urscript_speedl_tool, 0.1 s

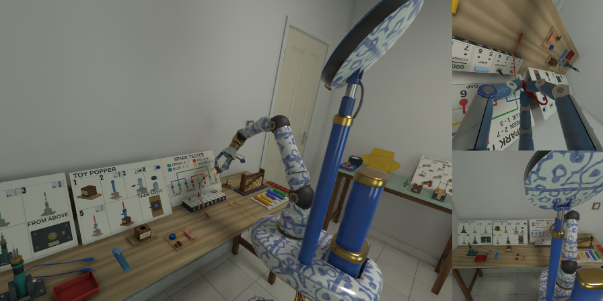R 19 480 1224, -46 74 -49, -55 -67 -50, 11, tips 0 -19 147, 10 0 142, -12 1 144. Base. Camera 711, 4 29 96, 99 -13 0

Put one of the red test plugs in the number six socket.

speedl(in_tool([-0.098, -0.214, 0.105, 0.00, 0.00, 0.00]), a=5)
rq_move(255)
set_thumb([0.000, 0.000, 0.000])
set_index([0.000, 0.000, 0.000])
set_middle([0.000, 0.000, 0.000])
set_base([0.000, 0.000, 0.00])
